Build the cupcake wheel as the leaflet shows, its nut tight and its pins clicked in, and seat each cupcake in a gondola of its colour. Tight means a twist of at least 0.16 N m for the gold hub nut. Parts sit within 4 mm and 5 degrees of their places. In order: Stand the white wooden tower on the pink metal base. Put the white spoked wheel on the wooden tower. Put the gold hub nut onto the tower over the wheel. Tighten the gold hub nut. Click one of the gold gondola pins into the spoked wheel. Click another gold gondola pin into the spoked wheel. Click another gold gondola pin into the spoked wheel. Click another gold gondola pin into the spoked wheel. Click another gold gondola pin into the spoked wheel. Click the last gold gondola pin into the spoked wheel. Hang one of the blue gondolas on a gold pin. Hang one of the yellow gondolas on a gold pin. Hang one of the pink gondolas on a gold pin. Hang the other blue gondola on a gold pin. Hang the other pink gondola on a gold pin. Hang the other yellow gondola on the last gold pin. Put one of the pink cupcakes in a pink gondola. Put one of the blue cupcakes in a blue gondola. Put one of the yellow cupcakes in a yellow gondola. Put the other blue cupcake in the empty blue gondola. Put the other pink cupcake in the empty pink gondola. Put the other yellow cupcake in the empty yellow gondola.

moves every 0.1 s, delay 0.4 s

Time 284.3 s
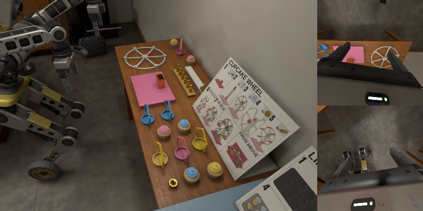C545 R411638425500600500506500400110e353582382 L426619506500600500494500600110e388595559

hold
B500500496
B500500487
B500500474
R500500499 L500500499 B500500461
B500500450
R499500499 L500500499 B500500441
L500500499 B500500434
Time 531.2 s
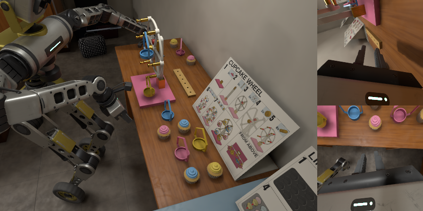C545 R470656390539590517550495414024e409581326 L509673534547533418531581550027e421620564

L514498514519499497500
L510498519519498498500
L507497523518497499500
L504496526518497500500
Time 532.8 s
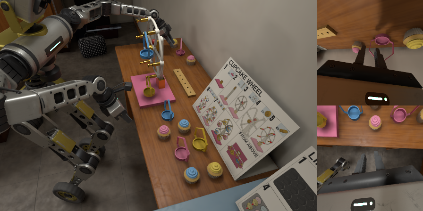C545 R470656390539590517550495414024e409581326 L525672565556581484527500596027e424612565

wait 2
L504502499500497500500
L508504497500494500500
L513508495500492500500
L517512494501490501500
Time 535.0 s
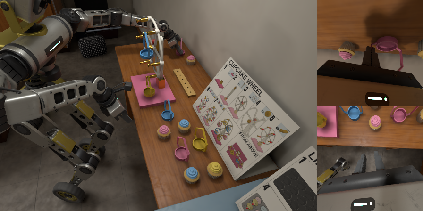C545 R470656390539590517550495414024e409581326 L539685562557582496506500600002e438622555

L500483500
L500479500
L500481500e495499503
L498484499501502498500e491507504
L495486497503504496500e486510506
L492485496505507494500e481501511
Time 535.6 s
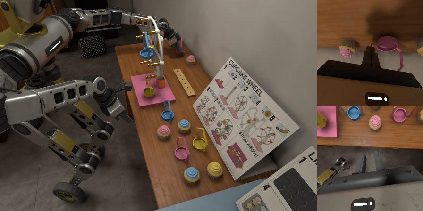C545 R470656390539590517550495414024e409581326 L539680562557582496506500600002e437620556

L489484494507509492500e478491515
L487483492508511490500
L486483490508512489500
L486484489508513489500
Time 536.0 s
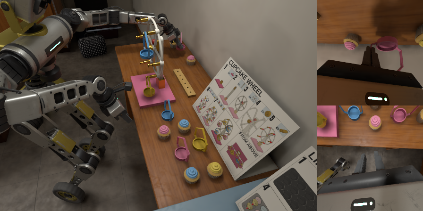C545 R470656390539590517550495414024e409581326 L537673561560580496511497599002e431622559

L486484489508513490500
L487485490508513490500
L487485490508513489500
L486485490509513489500
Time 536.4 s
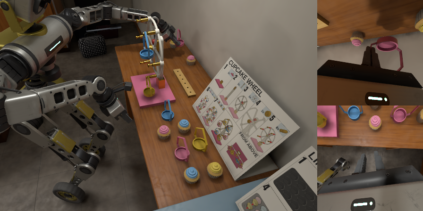C545 R470656390539590517550495414024e409581326 L532665557571570495525481595002e420613566

L486486491509512489500
L489488492507511491500
L492492493505508494500
L494494495504506495500e492497502
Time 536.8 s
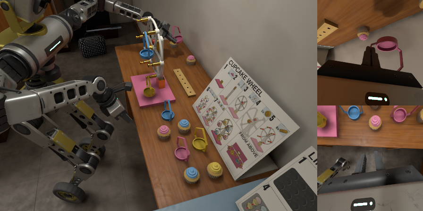C545 R470656390539590517550495414024e409581326 L525658552581557487540462583002e413601569

L494494496504506495500e489506503
Re500502500 L494493496503506495500e487509503
L493493496503506495500e487511504
L494494496504507495500e488510503
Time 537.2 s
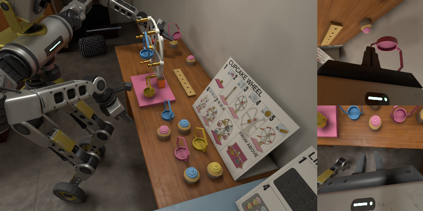C545 R470656390539590517550495414024e409581326 L521654549585549481546450573002e410595569

L494494495505507495500
L493494495505506495500
L491492494505508493500
L489490492506510492500
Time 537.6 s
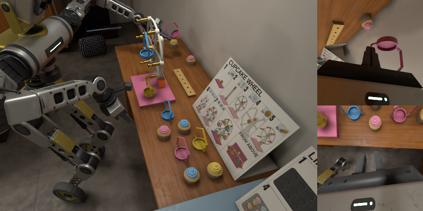C545 R470656390539590517550495414024e408581326 L518651547587544476548442566002e404599570

L487489490508512490500e481517500
L486489489509513489500
L485488490509513489500
L485488490509513489500
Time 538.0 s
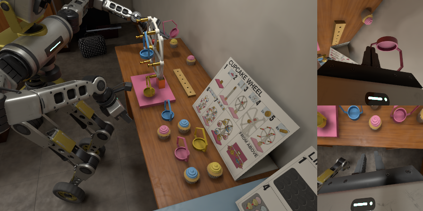C545 R470656390539590517550495414024e409581326 L515648545587539471549434558002e398605571

L484490491509513489500
L484491491509513489500
L485491491510512490500
L485492492510512490500
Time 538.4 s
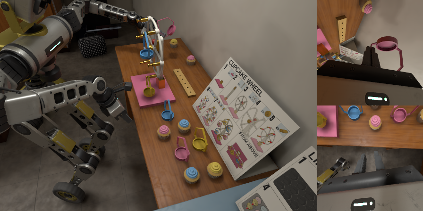C545 R470656390539590517550495414024e408581326 L507642540585528457545419536002e390613570

L485493492509513490500
L485494493509513490500
L485494493509513489500e496513496
L485494493509513489500e497513496
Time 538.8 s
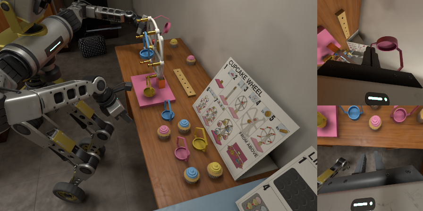C545 R470656390539590517550495414024e408581326 L501639537581523446538409518002e385619568

L486495493510512490500e499509497
L486496493510512490500
L486497493510513490500
L486498494509513490500
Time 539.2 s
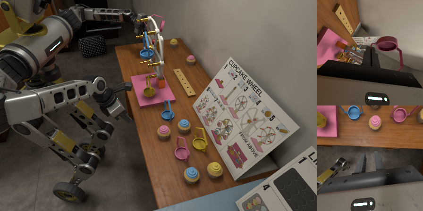C545 R470656390539590517550495414024e408581326 L494636533572519433524403498002e383625567

L486497494509512490500
L487498495510512490500
L487499495510513490500
L487499495510513490500
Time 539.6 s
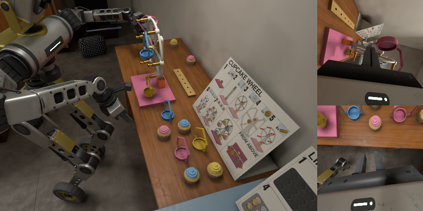C545 R470656390539590517550495414024e408581326 L487634530560520422504403478002e383627566

L487499495510512490500
L488499496510512491500e504502500
L488500496510513491500
L488501496510513490500
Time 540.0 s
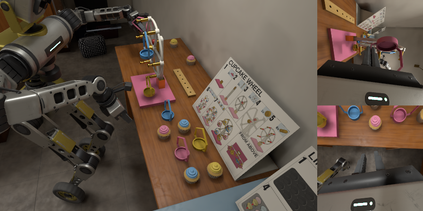C545 R470656390539590517550495414024e409581326 L482634528549523416486407466002e384627566

L488501496510512490500
L488501497510512490500
L491501497507510493500
L496500498503505497500
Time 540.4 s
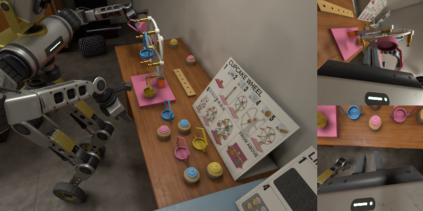C545 R470656390539590517550495414024e409581326 L477634526536531412465417457002e386627566

hold
hold
L496500498504505496500
L491501496509510491500
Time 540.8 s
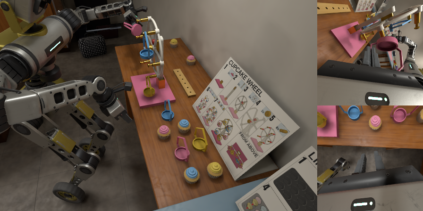C545 R470656390539590517550495414024e409581326 L472634525526538411448428454002e387626567

L489502495510512490500
L489502494510513491500e504501500
L490502493510513491500
L491502492510512490500
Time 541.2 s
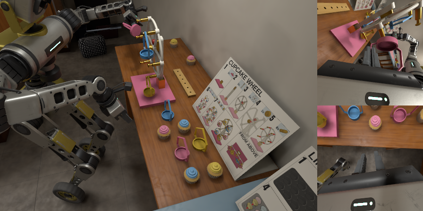C545 R470656390539590517550495414024e409581326 L470634524522542412440435454002e387625567

L491502492510512490500
L492501491510513491500
L493501490510513491500
L493502489510512491500
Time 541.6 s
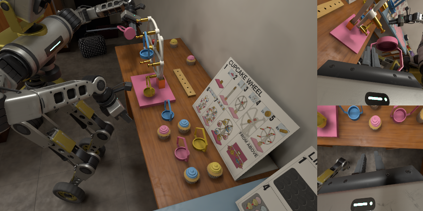C545 R470656390539590517550495414024e409581326 L466635521513552415425450458002e389625567

L493502488510512491500
L494502487510513491500
L495502486510513491500e508497502
L496502485511512490500
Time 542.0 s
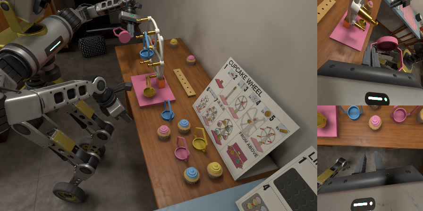C545 R470656390539590517550495414024e409581326 L462636516505564424410470469002e391623568

L497502484511512491500
L497502483510512491500
L498503481510513491500
L499502480510513491500
